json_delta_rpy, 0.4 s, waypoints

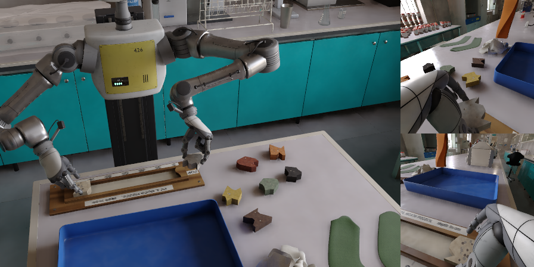R 539 -248 906, -5 50 -87, 100 2 -5, 43, tips 12 9 134, 16 90 136, 7 47 70, -11 45 62. L 555 154 940, 33 -33 -88, -60 -80 7, 34, tips 13 -14 134, 17 -80 135, 7 -48 68, -11 -46 60. Base. Camera 1639 -133 1799, -80 23 -56, 27 96 0

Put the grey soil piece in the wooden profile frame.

{"right": {"position": {"x": -0.1, "y": 0.9, "z": 37.7}, "grip": 0.54, "thumb": {"thumb_x": -0.8, "thumb_y": -7.7, "thumb_z": 0.0}, "index": {"index_x": 0.0, "index_y": 10.0, "index_z": 0.0}, "middle": {"middle_x": 0.0, "middle_y": -0.3, "middle_z": 8.8}, "ring": {"ring_x": 0.0, "ring_y": -1.2, "ring_z": 7.8}}, "left": {"position": {"x": -7.1, "y": -78.7, "z": 3.2}, "rotation": {"roll": -1.8, "pitch": 1.5, "yaw": -25.8}, "grip": 0.18, "thumb": {"thumb_x": 1.0, "thumb_y": -22.2, "thumb_z": -3.0}, "index": {"index_x": 1.7, "index_y": 21.3, "index_z": -4.6}, "middle": {"middle_x": 0.0, "middle_y": 0.7, "middle_z": 0.5}, "ring": {"ring_x": 0.0, "ring_y": 0.5, "ring_z": 0.2}}, "base": {"forward": 0.3, "left": -0.5, "turn_left": 0.0}}
